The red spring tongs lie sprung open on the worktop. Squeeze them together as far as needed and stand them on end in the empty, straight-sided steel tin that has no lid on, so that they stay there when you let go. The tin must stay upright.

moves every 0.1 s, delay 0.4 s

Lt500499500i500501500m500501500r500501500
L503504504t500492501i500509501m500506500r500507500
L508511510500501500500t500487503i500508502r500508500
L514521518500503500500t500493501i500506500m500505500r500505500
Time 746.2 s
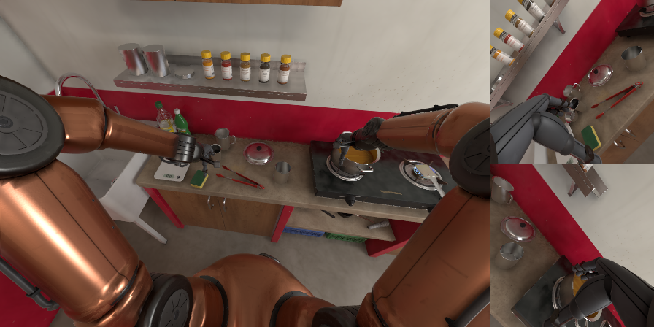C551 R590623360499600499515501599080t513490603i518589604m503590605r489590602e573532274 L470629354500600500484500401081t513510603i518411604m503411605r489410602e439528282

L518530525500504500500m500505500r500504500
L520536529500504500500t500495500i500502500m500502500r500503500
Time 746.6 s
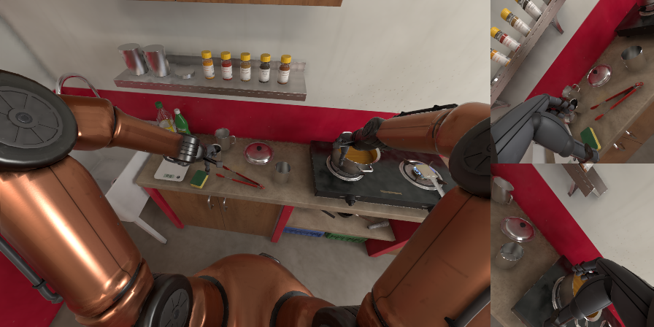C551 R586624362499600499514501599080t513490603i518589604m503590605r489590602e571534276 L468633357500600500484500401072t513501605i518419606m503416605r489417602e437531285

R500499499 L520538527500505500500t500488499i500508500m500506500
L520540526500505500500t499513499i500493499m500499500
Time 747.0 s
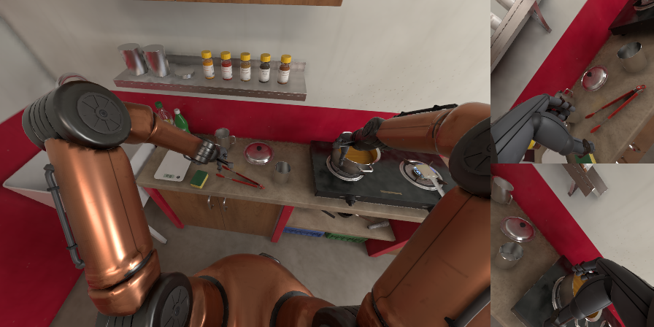C551 R590623360500600499515501599080t513490603i518589604m503590605r489590602e573532274 L481647369500600500476499403052t513489605i518427606m503421605r490420602e443541303

L515543521501506499500
L514544519501506499500i500499500
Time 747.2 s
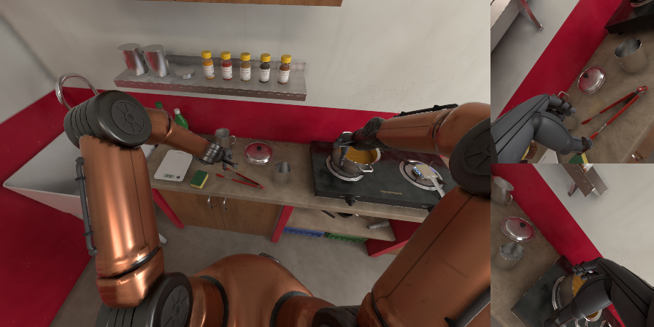C551 R590623360500600499516501599080t513490603i518589604m503590605r489590602e573532274 L486656375500600499473499404048t513487605i518429606m504423605r490420602e445549311

L512547516500507500500
L509544512500507500500
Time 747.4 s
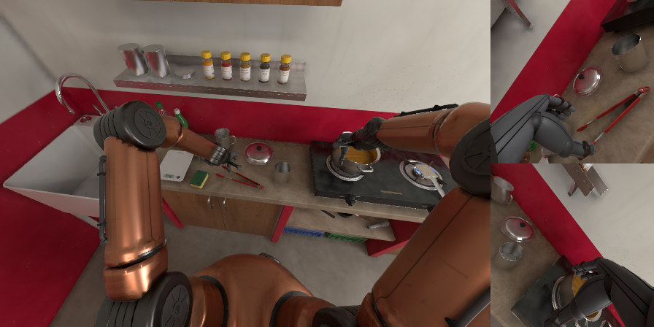C551 R590623360499600499516501599080t513490603i518589604m503590605r489590602e573532274 L490665380499600499469499405063t512497605i518423605m503422605r490420602e447558318

L506536507501506500500
L502526503
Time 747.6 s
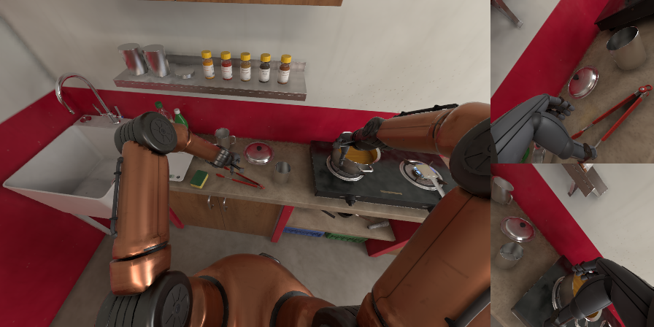C551 R590622360500600499516501599080t513490603i518589604m503590605r489590602e573532274 L493674384500600500465500406066t512500604i518421605m503421605r490420602e449567323

L501517501501502500500
L500510501
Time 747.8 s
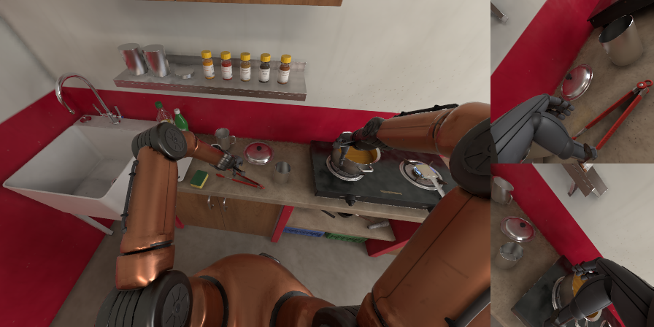C551 R590622360500600499516501599080t513490603i518589604m503590605r489590602e573532274 L496685387500600499460499409066t512500604i518421605m503421605r490420602e452577327

L500505500
L500502500
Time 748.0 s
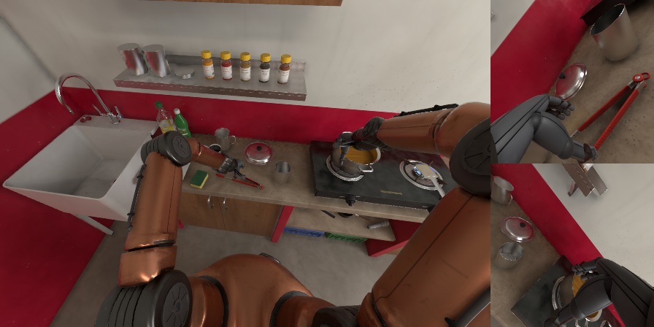C551 R590623360499600499515501599080t513490603i518589604m503590605r489590602e573532274 L496692388500600500456500410067t512500604i518421605m503421605r490420602e452585328

hold
hold
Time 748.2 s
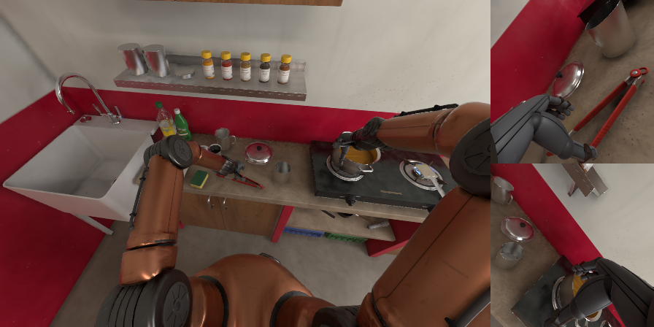C551 R590622360499600499515501599080t513490603i518589604m503590605r489590602e573532274 L497695389500600500455500411067t512500604i518421605m503421605r490420602e452590329

hold
hold
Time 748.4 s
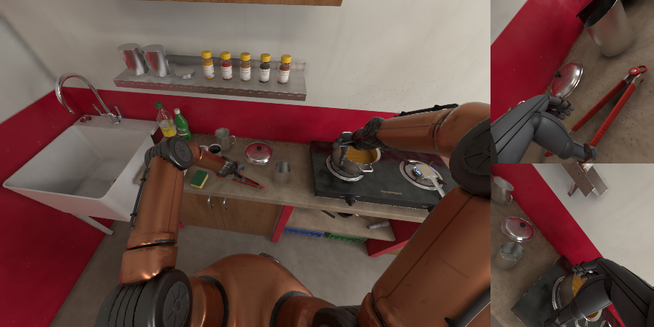C551 R590623360499600499516501599080t513490603i518589604m503590605r489590602e573532274 L497696389500600500455500411067t512500604i518421605m503421605r490420602e452591329

hold
L500499499
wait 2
L500500500t500498500i500502500m500501500r500501500
L501507499t500496500i500503500r500503500
L502514498500501500500t501490501i500505501m500503500
